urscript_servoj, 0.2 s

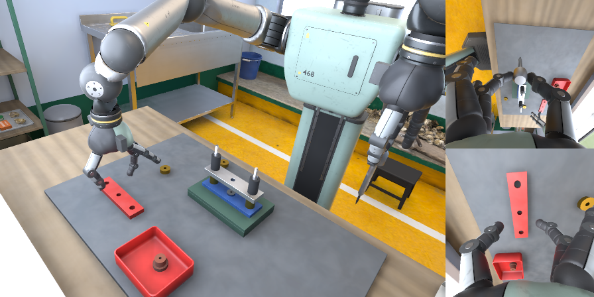R joints 110 18 -134 55 -69 37 -47, 686 -273 83, -1 0 -100, -99 12 1, 56, tips 0 -38 145, 23 102 129, 0 36 147, -23 103 129. L joints 148 28 -131 99 -75 47 -39, 518 213 296, 1 -1 -100, 99 -13 1, 20, tips 0 21 145, 23 -78 145, 0 -17 146, -23 -78 145. Torso joints 674. Base. Camera 998 221 532, -71 -46 -54, -59 81 8
servoj([1.9187, 0.3126, -2.3412, 0.9573, -1.2116, 0.6426, -0.8233]) # right
rq_move(141) # right
set_thumb([0.000, -0.038, 0.145]) # right
set_index([0.023, 0.102, 0.129]) # right
set_middle([0.000, 0.036, 0.147]) # right
set_ring([-0.023, 0.103, 0.129]) # right
servoj([2.5828, 0.4889, -2.2905, 1.7253, -1.3083, 0.8123, -0.6768]) # left
rq_move(214) # left
set_thumb([0.000, 0.021, 0.145]) # left
set_index([0.023, -0.078, 0.145]) # left
set_middle([0.000, -0.017, 0.146]) # left
set_ring([-0.023, -0.078, 0.145]) # left
set_torso([0.674])
set_base([0.000, 0.000, 0.0000])

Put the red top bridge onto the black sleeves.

servoj([1.8872, 0.3186, -2.3318, 0.9579, -1.1916, 0.6179, -0.8051]) # right
rq_move(159) # right
set_thumb([0.000, -0.033, 0.145]) # right
set_index([0.023, 0.103, 0.129]) # right
set_middle([0.000, 0.031, 0.147]) # right
set_ring([-0.023, 0.102, 0.129]) # right
servoj([2.5833, 0.4880, -2.2906, 1.7242, -1.3089, 0.8132, -0.6775]) # left
rq_move(244) # left
set_thumb([0.000, 0.008, 0.140]) # left
set_index([0.023, -0.079, 0.145]) # left
set_middle([0.000, 0.002, 0.137]) # left
set_ring([-0.023, -0.079, 0.145]) # left
set_base([0.000, 0.000, 0.0001])
